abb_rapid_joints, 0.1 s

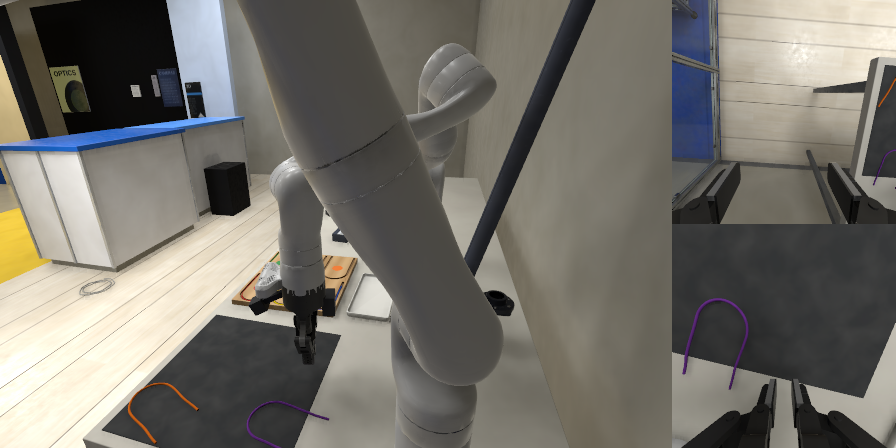R joints 95 55 54 85 -47 65 -22, 273 171 78, 0 0 -100, 19 -98 0, 16. L joints -24 27 18 88 -9 67 -137, 446 606 228, 0 0 -100, 0 -100 0, 85. Camera 97 656 524, 21 -91 -36, -98 -21 -4
T_ROB_R: MoveAbsJ [95.4,54.8,54.2,84.8,-46.9,64.9,-21.7], vmax, fine, tool0;
T_ROB_R: g_MoveTo 16.1;
T_ROB_L: MoveAbsJ [-23.9,26.6,17.9,87.9,-8.6,66.8,-136.6], vmax, fine, tool0;
T_ROB_L: g_MoveTo 85.4;

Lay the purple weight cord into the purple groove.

T_ROB_R: MoveAbsJ [100.9,62.2,62.8,78.6,-55.5,72.3,-33.1], vmax, fine, tool0;
